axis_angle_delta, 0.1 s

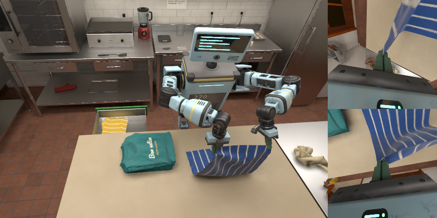R 564 -97 1134, 10 -1 -100, 0 100 -1, 2. L 564 213 1136, 38 23 -90, -92 2 -39, 2. Base. Camera 1169 -465 2004, -74 11 -67, 12 99 3

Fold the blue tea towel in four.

right position: 0.0 0.0 0.0; rotation: -0.04 -0.22 0.97 0.1; gripper: 0.0
left position: 0.0 0.0 0.0; gripper: 0.3
base: 0.0 0.0 0.0
